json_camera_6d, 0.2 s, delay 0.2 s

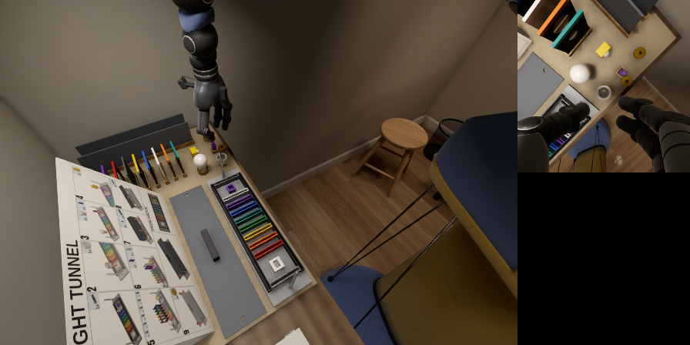R -131 -131 734, -1 62 79, 35 -73 58, 39, tips 0 -32 177, 15 29 178, -15 29 178. Base. Camera 663, 1 -62 -78
{"arm": {"position": [-0.131, -0.131, 0.734], "rotation": [-0.935, -0.285, 0.209, 0.353, -0.735, 0.579], "gripper": 0.039, "thumb": [0.000, -0.032, 0.177], "index": [0.015, 0.029, 0.178], "middle": [-0.015, 0.029, 0.178]}, "base": [0.000, 0.000, 0.000]}

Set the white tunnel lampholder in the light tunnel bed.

{"arm": {"position": [-0.129, -0.081, 0.795], "rotation": [-0.937, -0.279, 0.210, 0.349, -0.735, 0.581], "gripper": 0.039, "thumb": [0.000, -0.032, 0.177], "index": [0.015, 0.030, 0.178], "middle": [-0.015, 0.030, 0.178]}, "base": [0.000, 0.000, 0.000]}
